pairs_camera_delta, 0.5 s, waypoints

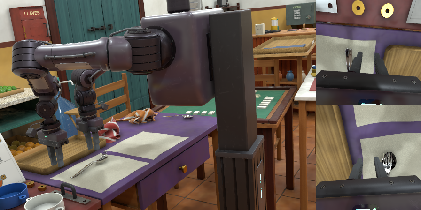R -258 167 1491, 11 96 24, 81 5 -58, 28. L -364 209 1348, 11 97 24, -81 -6 58, 28. Base. Camera 1341, -11 -96 -24

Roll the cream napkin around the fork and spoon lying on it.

R: position x=+3 y=+17 z=+10 rotation rx=+0.1 ry=+0.0 rz=+0.0 | L: position x=+3 y=+20 z=+16 rotation rx=+0.2 ry=+0.0 rz=+0.2 | base forward=+0 left=+0 turn_left=+0.0
